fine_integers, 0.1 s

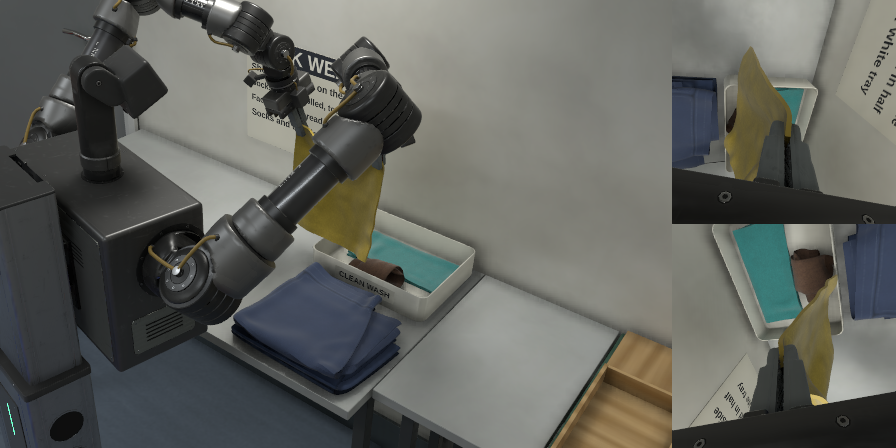R 612 -101 1085, 31 19 -93, -93 -15 -34, 3. L 580 111 1085, 36 -8 -93, 93 15 34, 3. Base. Camera -449 -1092 1847, 58 61 -54, 74 -67 5
61169,-10073,108495,-21399,17785,-1723,275,57971,11114,108467,18396,21121,2493,283,0,0,0

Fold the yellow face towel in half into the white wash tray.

61246,-9805,108476,-21390,17833,-1745,0,57955,11460,108440,18408,21080,2470,0,1,0,22
